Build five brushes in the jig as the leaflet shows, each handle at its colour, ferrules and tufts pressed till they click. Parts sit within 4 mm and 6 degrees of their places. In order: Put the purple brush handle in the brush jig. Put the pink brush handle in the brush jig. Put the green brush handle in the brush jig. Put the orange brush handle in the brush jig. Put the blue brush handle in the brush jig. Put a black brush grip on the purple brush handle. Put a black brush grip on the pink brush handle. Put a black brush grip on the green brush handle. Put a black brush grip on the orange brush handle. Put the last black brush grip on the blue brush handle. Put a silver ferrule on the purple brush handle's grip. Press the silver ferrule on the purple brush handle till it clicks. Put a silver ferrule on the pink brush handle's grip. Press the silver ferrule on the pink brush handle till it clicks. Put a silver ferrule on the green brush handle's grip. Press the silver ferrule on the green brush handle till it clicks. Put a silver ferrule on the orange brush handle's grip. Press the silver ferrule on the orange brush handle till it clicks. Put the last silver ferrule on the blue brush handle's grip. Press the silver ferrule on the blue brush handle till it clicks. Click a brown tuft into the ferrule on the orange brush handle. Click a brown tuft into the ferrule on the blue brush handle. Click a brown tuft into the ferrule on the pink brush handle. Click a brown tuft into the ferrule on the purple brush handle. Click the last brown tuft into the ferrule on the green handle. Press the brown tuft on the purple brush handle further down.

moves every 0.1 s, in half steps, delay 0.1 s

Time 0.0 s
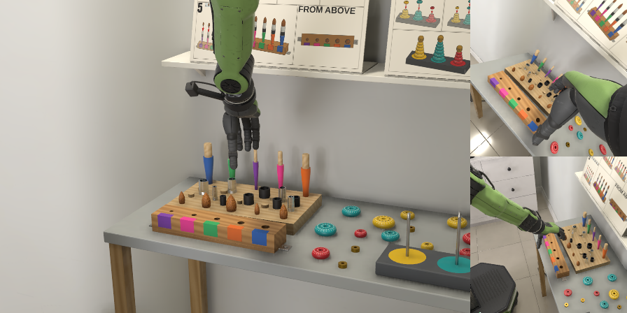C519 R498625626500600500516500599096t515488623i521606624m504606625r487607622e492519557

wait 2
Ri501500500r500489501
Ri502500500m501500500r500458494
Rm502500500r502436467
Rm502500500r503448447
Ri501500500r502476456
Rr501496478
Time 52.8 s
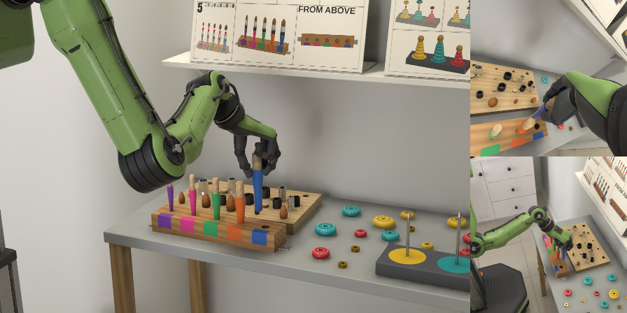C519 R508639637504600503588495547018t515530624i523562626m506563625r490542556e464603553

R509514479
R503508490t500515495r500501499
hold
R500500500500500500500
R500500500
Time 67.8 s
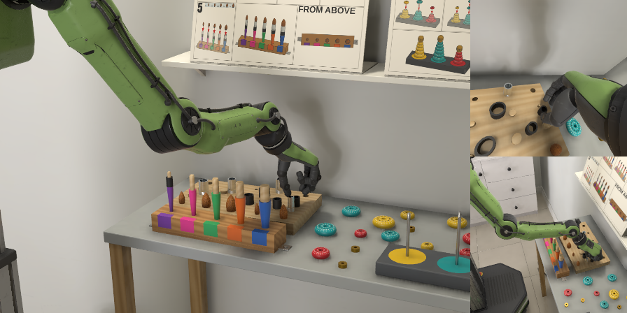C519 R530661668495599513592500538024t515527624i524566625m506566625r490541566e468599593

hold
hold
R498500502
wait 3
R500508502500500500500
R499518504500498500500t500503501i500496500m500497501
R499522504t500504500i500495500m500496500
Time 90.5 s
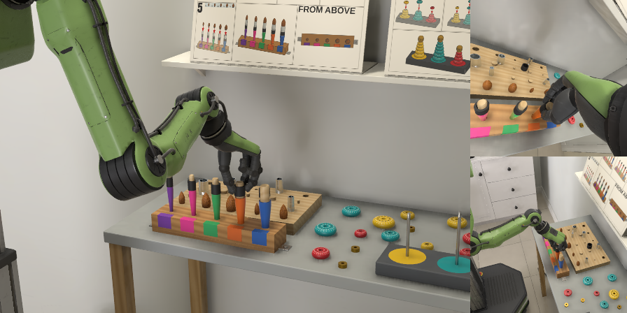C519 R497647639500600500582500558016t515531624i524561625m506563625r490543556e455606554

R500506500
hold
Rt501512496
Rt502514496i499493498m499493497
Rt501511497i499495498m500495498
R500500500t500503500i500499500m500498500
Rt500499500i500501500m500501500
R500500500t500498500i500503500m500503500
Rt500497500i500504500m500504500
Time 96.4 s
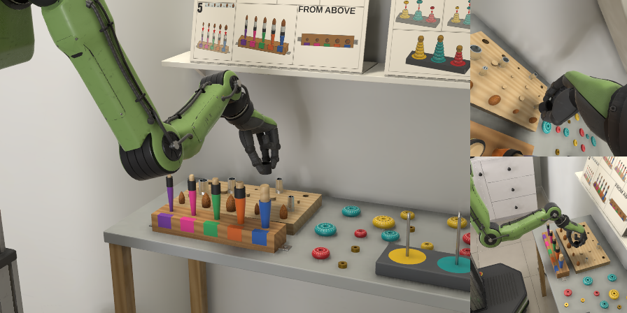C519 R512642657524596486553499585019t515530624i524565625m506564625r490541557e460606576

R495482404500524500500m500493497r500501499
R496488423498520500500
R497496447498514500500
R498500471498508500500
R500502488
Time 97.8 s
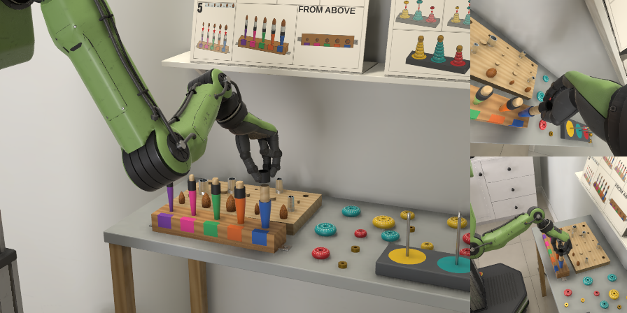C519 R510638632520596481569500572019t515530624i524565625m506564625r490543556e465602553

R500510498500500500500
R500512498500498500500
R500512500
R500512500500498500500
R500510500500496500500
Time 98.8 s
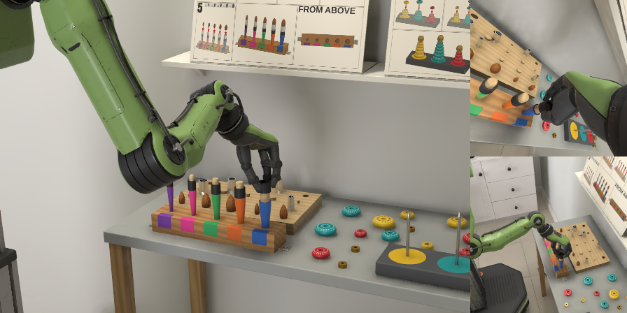C519 R510644632521596481567500575019t515530624i524565625m506564625r490543556e464602552

R498510500500496500500
R498510500
R500510500500498500500
R500512500500498500500
R500512500500496500500i498491497
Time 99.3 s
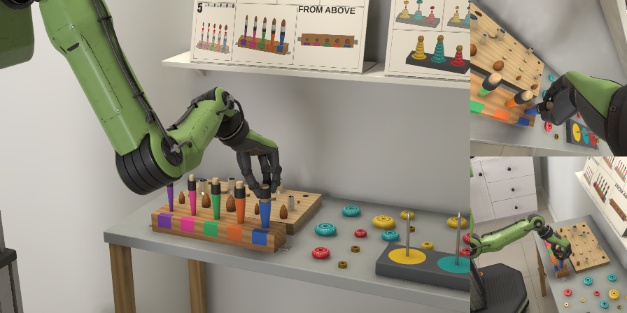C519 R510647632521596482565500576019t515530624i524565625m506564625r490543556e463603551

R500510500
hold
R498502500
hold
hold
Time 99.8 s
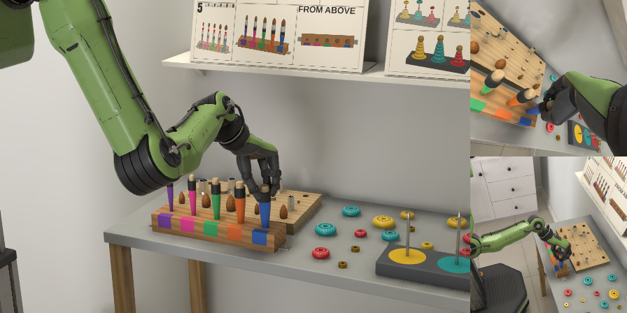C519 R510649632521596482563500577019t515530624i524565625m506563625r490543556e462603551

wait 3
R502502500
hold
hold
Rt501512497i499493498m500495498
R500500500t500505499i500497499m500498499
Rt500499500i500501500m500501500
Rt500498500i500502500m500502500
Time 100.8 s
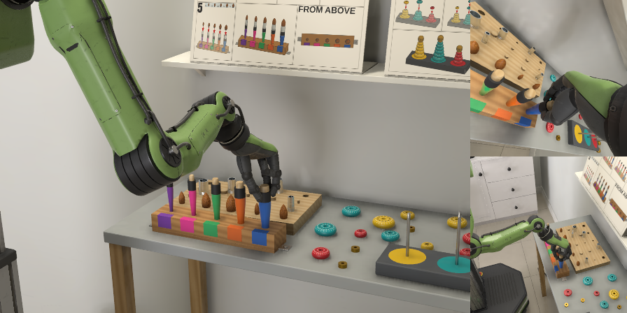C519 R510649632521596482564500577020t515530624i524565625m506564625r490543556e462603551

R500500500t500497500i500503500m500503500
R500498500t500496500i500504500m500504500
R500486500500502500500t500495500i500505500m500505500r500498504
R500472502500506500500i500503500r500499505
R494458511502506500500r500499506
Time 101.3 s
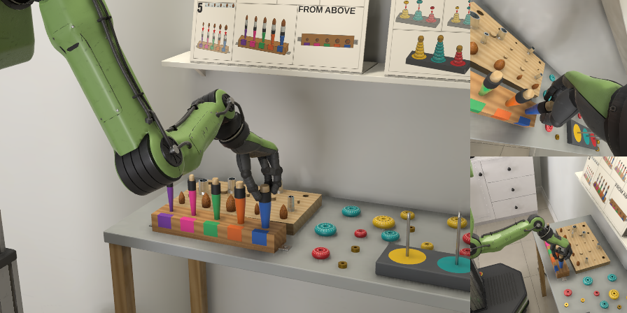C519 R510647632521596482565500576031t515524624i524571625m506569625r490542558e462603551

R489452525502504502500t500505500i500497500m500496500r500499507
R475456549503498505500i500496500
R464470572505490507500
R456488585507486509500t500503500i500496500m500497500
R454506589509486511500t500501500i500501500m500499500
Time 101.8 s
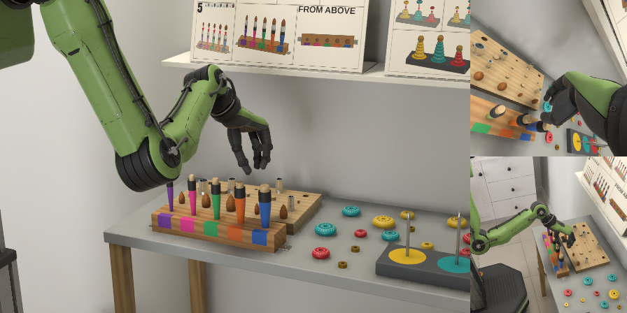C519 R504637645518597486563500578024t515528624i524567625m506566625r490540566e461605561

R452522586510490514500t501506498i500498499m500497499r500500499
R452532584512492516500t500501500i499500500m501500500r500500501
R454542583510492514500t500506498i499496499m500497499r500500499
R455550579510492514500t501510497i499494499m500495498r500500497
R458556571509492511500t500498501i501499501m500500501r500500501
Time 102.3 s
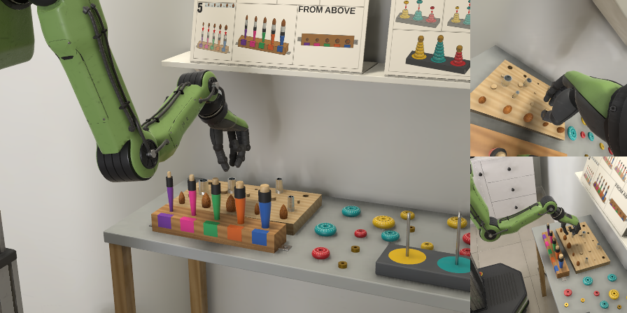C519 R491645668506600496555500583016t515533623i523565624m506563624r490540566e449609581

R463556564507492509500t500499501i501502501m500501501r500500501
R469548546505492505500t500503500i500499500m500498500r500500499
R480536532504494503500t499496501i500501500m500502500r500500501
R490522517502496500500r500500501
R495512507500498500500m500503501
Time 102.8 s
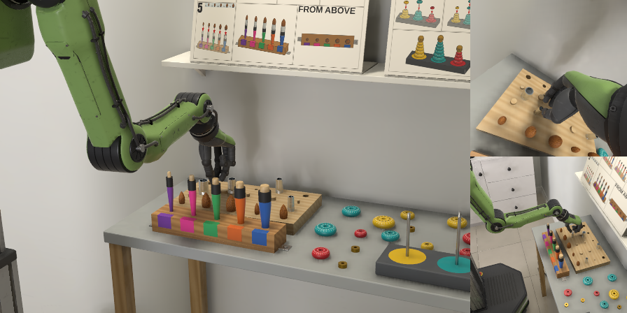C519 R483657682500600500550500587013t515534623i523563625m506562624r490540565e443609593

hold
R498502500
hold
hold
hold
R498512500
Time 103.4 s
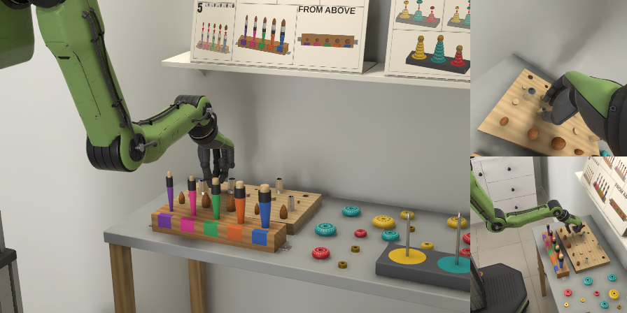C519 R483659682500600500549500587020t514530624i524565625m506564625r490540566e442609594

R498522500500498500500t501505500i500497500m500496500
R498526500i500496500m500495500
R500524500t500505500i500496500m500495500
R500516500t500505500i500496500m500495500
R500508500t500504500i500496500m500495500
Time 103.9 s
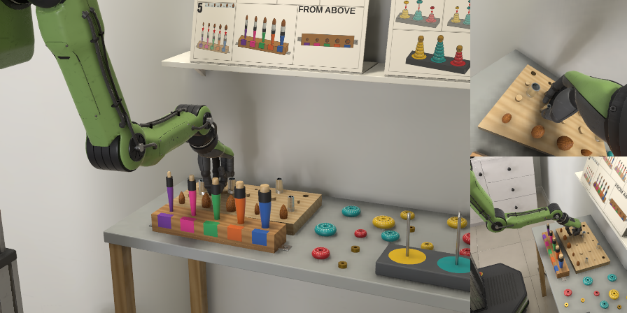C519 R482664682500600500548500588010t515534624i524561625m506559625r490540566e442609594

Rt500504500i500496500m500495500
Rt500499500i500496500m500500499
Ri500495500m500501499
Ri500495500
Rt500505499i500499500m500499500
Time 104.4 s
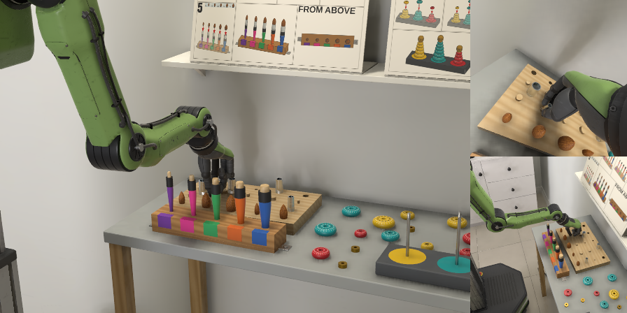C519 R482665682500600500548500588006t515535625i524555626m506557625r490540566e442609594

Rt501511497i499499499m500496499r500500498
R500498498r500500497
R500488500i499497498m499496498
R498472500t501509497i499495498m499494498r500500497
R489452494500498500500t501511496i499494497m499493497r500500497
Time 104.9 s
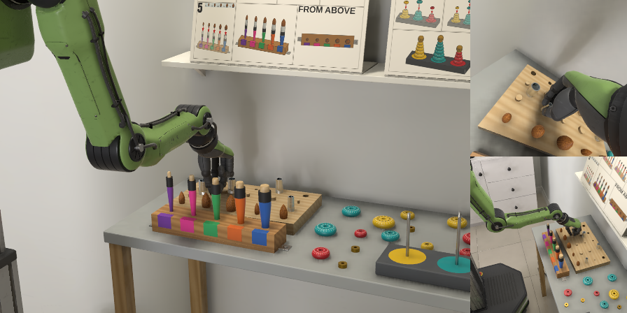C519 R482663682500600500548500588003t515538624i524556625m506557625r490540563e442609594

R476438487500496500500i499494498
R461430475500494500500t501512496r500500497
R449432461500492500500t501513495m500493496
R442438450500490500500t501514495i498494498m500492496r500501497
R441446442500490500500t501515495m500491496r500501497
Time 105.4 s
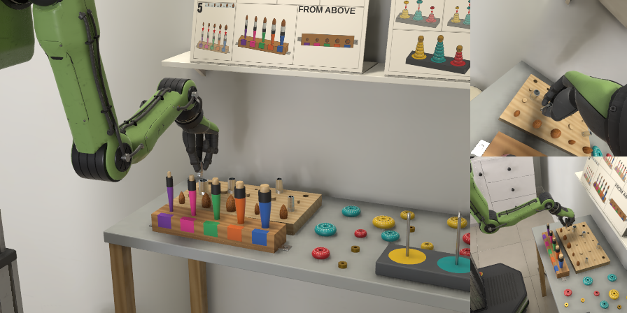C519 R473646675500600501543499590001t516539624i524554625m506557625r490540559e436611587

R442456440498490500500i498493497
R448466440498492502500r500501498
R460478452500494502500
R472488466500496500500
R484496482t500512495i499495498m500492496r500501500
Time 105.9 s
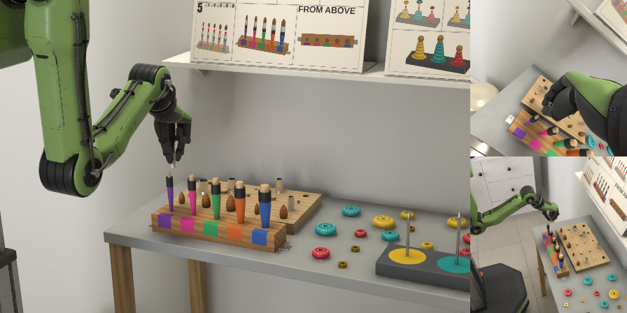C519 R460636660500600501537499593001t515539624i523554625m506557625r490542556e425613575

R493500493t500509497i499496499m500493497
R496502497
R498500498498500500500
R500500500
R500500500500500500500
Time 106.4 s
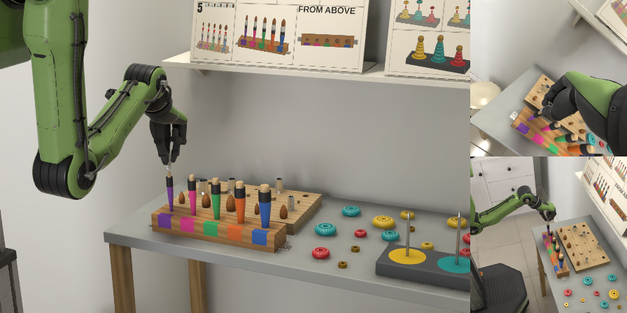C519 R458636658500600500536500593002t515538624i524554625m506557625r490543556e422613573

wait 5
R500498502
hold
hold
hold
R500502498502500500500
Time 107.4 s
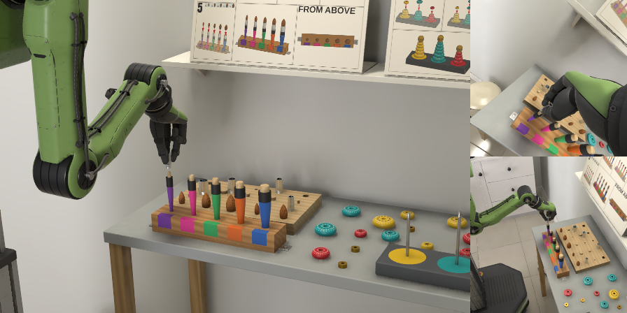C519 R458636658500600500536500593002t515538624i524554625m506557625r490543556e422613573

R500504498504500499500
R500504498504500499500
R498502498504502499500
R498504498504502499500
R498506498504500499500
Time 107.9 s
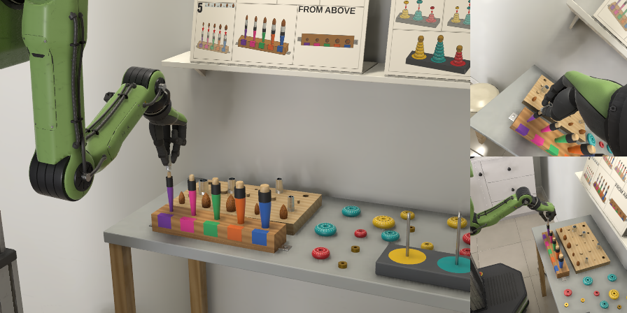C519 R458636658501600504537496593002t515538624i524554625m506557625r490543556e421613571

R500510500
R500512500
R500512500t499510497i499497499m500492496
R498512500
R498508500
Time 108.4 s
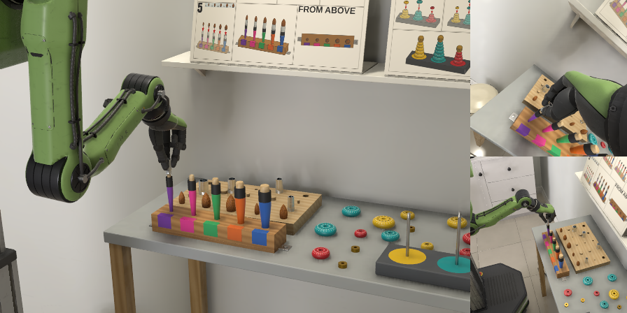C519 R458639658502600505537495593002t515538624i523554625m507557625r490543556e420613569

hold
R500500500
hold
Rt500508498i499498499m499494497
Rt500503499i500499500m500498499
R500498500t500499500i500501500m500501500
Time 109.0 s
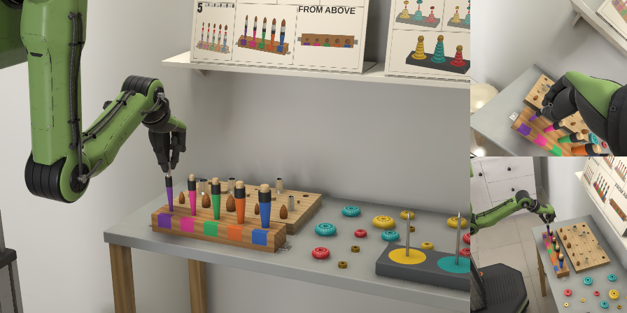C519 R458640658502600505537495593003t515538625i523554625m507557625r490543556e420612568

Rt500498500i500502500m501502500
R500498500t500497500i500504500m500503500
Rt500496500i500505500m500504500
R500496500t500495500i500506500m500505500r500498504
R502480500t500497500m500502500r500497506
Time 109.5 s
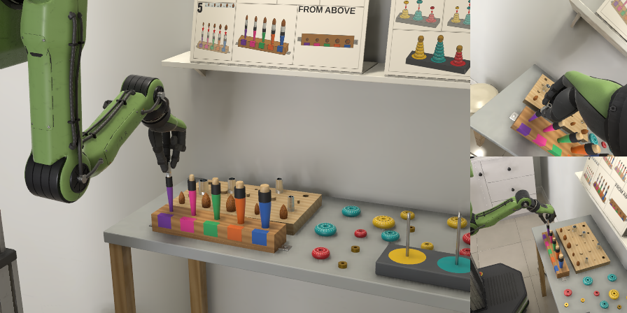C519 R458640658502600505537495593010t515534625i524558625m507560625r490543556e420612568

R504464501t500507500i500496500m499495500r500498509
R502472500498500500500t500507500i500496500m499495500r500499507
R502488502496500501500t500507500i500495500m500494500
R500498502496500501500t500506500i500495500m500494500
R500502500496500501500t500505500i500495500
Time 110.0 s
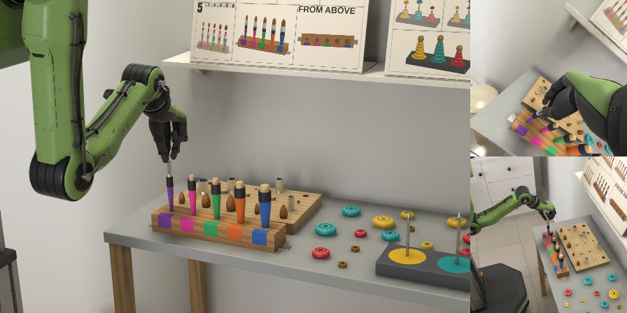C519 R459634658501600504537496593004t515538625i524557625m506558626r490540566e422613571

R500502500496500501500i500495500m500494500
R500502502496498501500t500504498i500499499m500498499
R500506502t501510496i499496498m500496497r500500498
R500510500t502516494i498493497m499493496r500500497
R500516498t501508497i499497499m500496498r500500497
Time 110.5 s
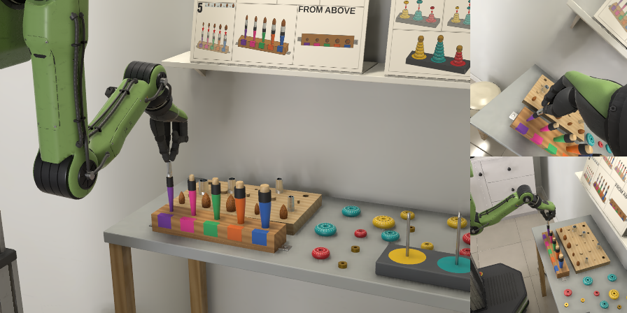C519 R459635658500600500536500593000t515543624i524553625m506552625r490540566e423613573

R499524496500502500500t500504499i500498500m500498500r500500497
R497532495t501510497i499496499m500497499r500500497
R497538494t502517493i498492497m499494498r500500497
R499540496t502519493m499494498r500500497
R498536498t502518493r500501497
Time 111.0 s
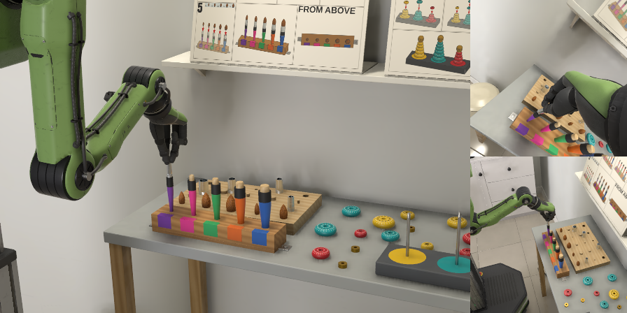C519 R458636658501600503537497593000t515545624i524552625m506550623r490540561e422613571

R498526498
R498514500m500493498r500501498
R500502502
R500492502
R498490502r500501499
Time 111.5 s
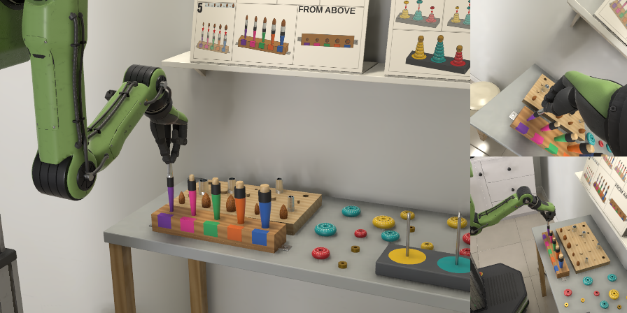C519 R459636658500600501537499593000t515546624i523552625m506551624r490541557e423613572

R498494502500500500500
R498498500r500501499
Rr500501499
hold
Rt502516493
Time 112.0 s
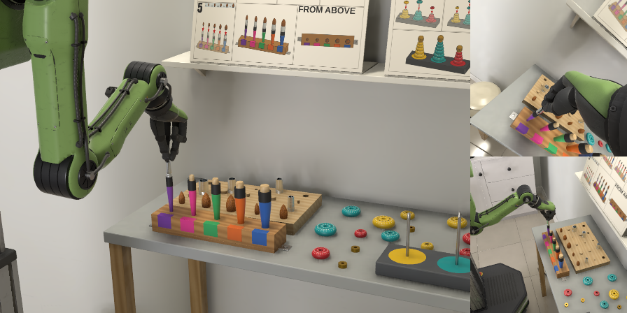C519 R458635658500600500536500593000t515546624i524552625m506551625r490543556e423613573

R504492501t501510495i499496497m500497497r500499502
R512484504500504500500t500496499i500504500m500505500r500498506
R535486509500512500500t500485500i501511501m500512501r500498506
R561494512500520500500t500491501i500504501m500505502r500499506
R585504514500528500500t500486501i500509500m500510501r500499505
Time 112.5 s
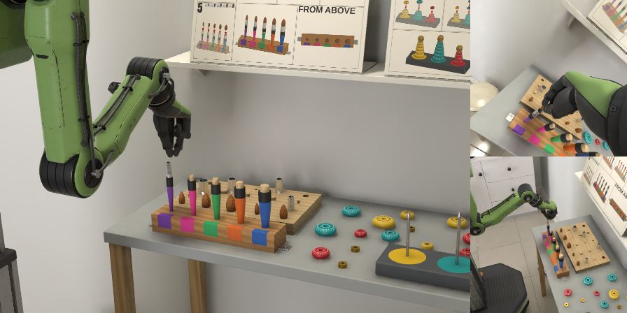C519 R462632659500600500540500592000t515542623i524556625m506556624r490541561e427613574

R599512514500534500500i500506500
R605520512500534500500t500493500
R606526510500534500500i500503500r500500501
R604534506500532500500
R602540504500528498500
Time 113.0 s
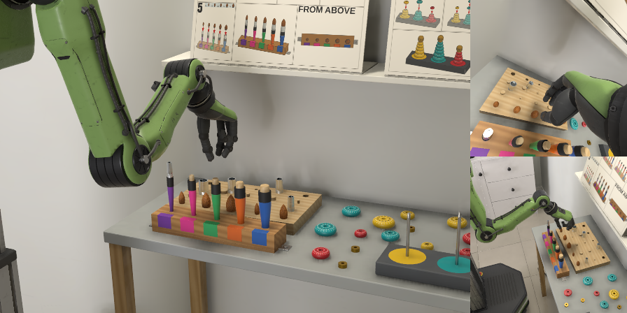C519 R485636662500600500563500578021t515529624i524565626m506565625r490540565e448610578

R601544502500526498500
R599546499500524498500
R593550497500520498500
R584552493500518498500
R566546493500512498500
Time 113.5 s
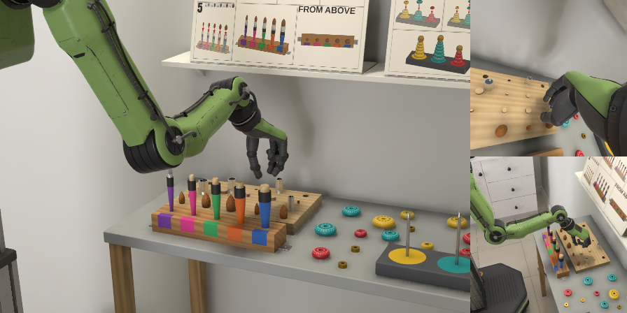C519 R515649663500600500582501557023t515528624i524566625m506566625r490540566e462605583

R545534494500508498500
R525522495
R512512498
hold
hold
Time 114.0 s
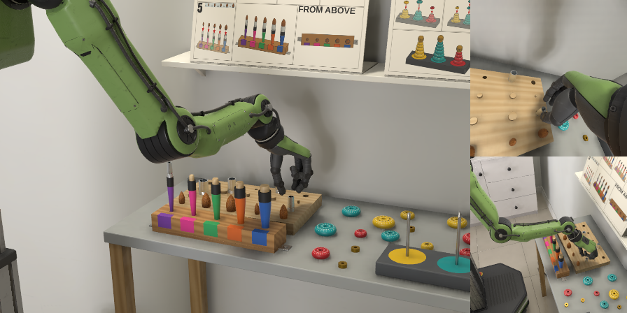C519 R526658662500600500586500552023t515528624i524566625m506566625r490540566e467602586

R500500498
hold
hold
R500512500
R502526502500498500500t500504500i500496500m500496500
R500532502500496500500i500495500m500495500
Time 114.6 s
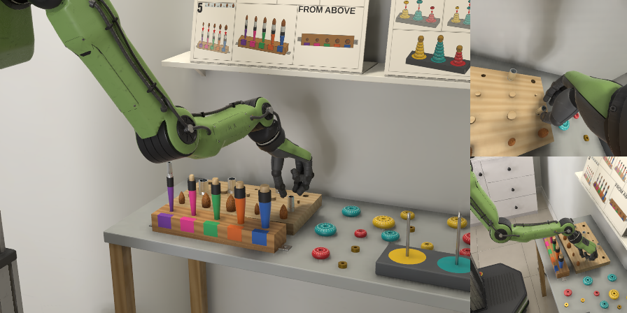C519 R526660662500600500585500552023t515528624i524566625m506566625r490540566e467602586

R500528502t500504500i500495500m500495500
R500518500t500504500i500495500m500495500
R500506500i500495500m500495500
Rt500504500i500495500m500495500
Rt500499500i500494500m500494500
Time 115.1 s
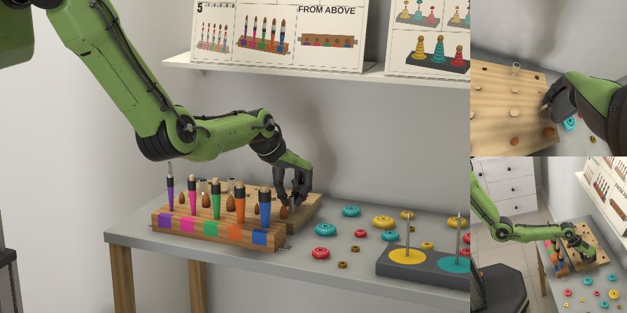C519 R526665662500600500584500554010t515533624i524558626m506558626r490540566e466602588

Rt500501499i499499499m500499499
Rt501509497i499496498m500496497r500500499
Rt502518494i498495497m500495496r500500497
R498486500t502521493i498491497m499492496
R496468499500502500500r500500497
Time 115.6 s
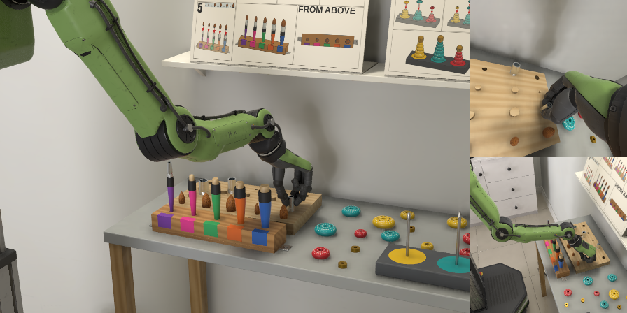C519 R526665662500600500585500553006t516535624i524556625m507556625r490540564e466602588

R478448499500500500500t501518494m499491496r500500497
R454438500500496500500t501517494i498490496
R430438496500490500500r500500497
R410442492500486500500
R401450488500480500500r500501497
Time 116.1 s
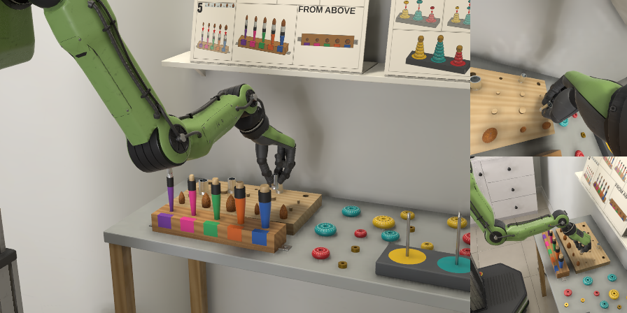C519 R515650661500600500582500557005t515536624i524556625m506556625r490540560e463604581

R397456486500478500500
R395462484500476502500
R396468482498474502500r500501498
R398474478498472502500
R404480477500474502500
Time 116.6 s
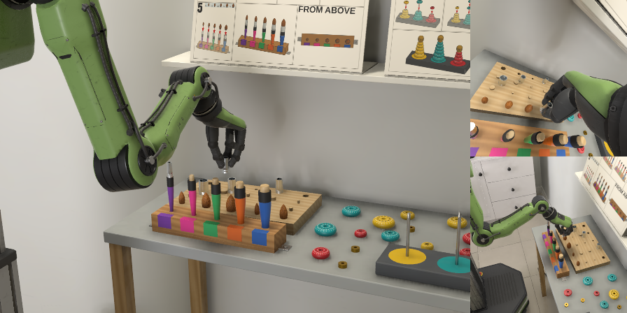C519 R487638656500600500567500574005t515536624i524556625m506556625r490542557e449610571

R422488479500478502500r500501499
R445494486500484500500
R469500494500490500500
R486504498
R494502501500498502500
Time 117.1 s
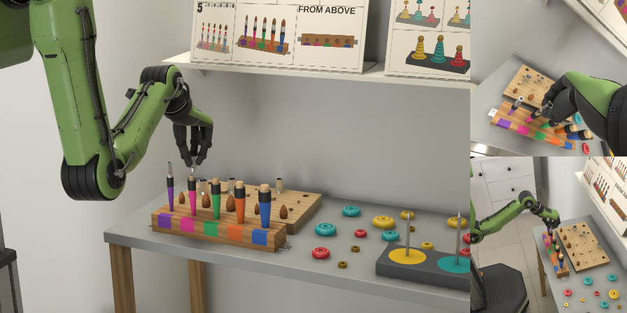C519 R472636652500600501555499583005t515536624i524556625m506556625r490543555e436612566

R496502499
R498500500
hold
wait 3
R500502500
R500506500502498498500
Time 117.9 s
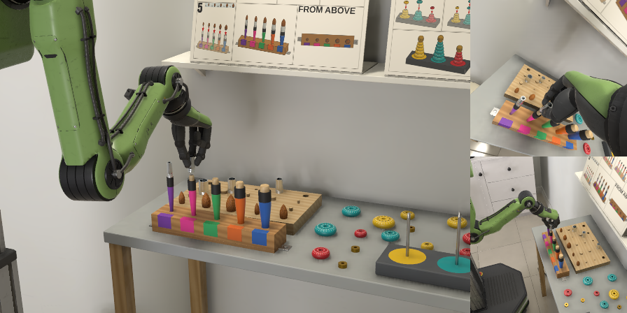C519 R472636652500600500555500584005t515536624i524556625m506556625r490543555e435612566

R500506498505498497500
R498506498505498497500
R498508498t500517494
R500512500
R500514500
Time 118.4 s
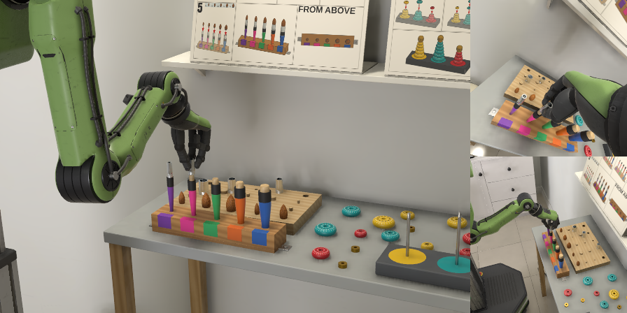C519 R472638651502600503554497584005t515536624i524556625m506556625r490543555e434612563

R500516498
hold
hold
hold
Rt500509497i499495498m500495498
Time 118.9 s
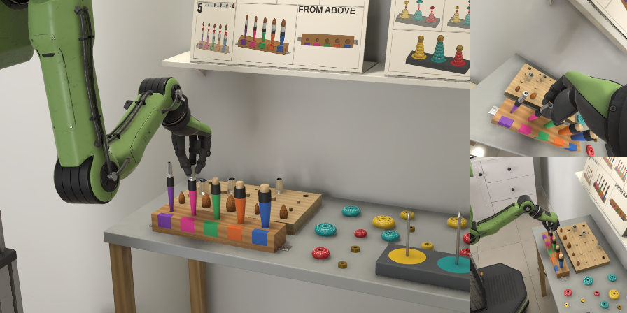C519 R472640651502600503554496584005t515536624i524556625m506556625r490543555e434612562

R500498500t501500500i500499500m500499500
Rt500498500i500502500m500502500
Rt500498500i500503500m500503500
Rt500497500i500504500m500504500
R498496502t500496500i500506500m500506500r500499503
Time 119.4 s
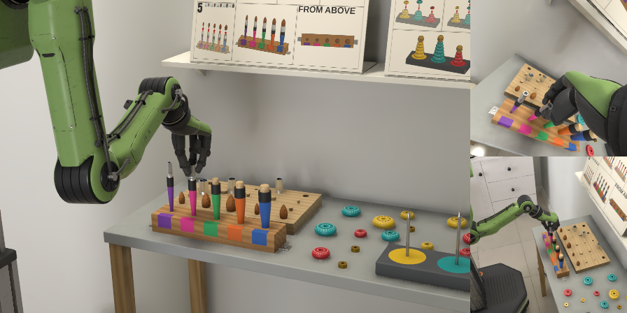C519 R472640651502600503554497584011t515533624i524559625m506559625r490543555e434612562

R498478500t500497500r500499505
R498462500t500505500i500495500m501495500r500498510
R500472500500502500500t500505500i500495500m501495500
R500486500498502502500i500494500m500494500
R500496502t500504501i499494500m500494500
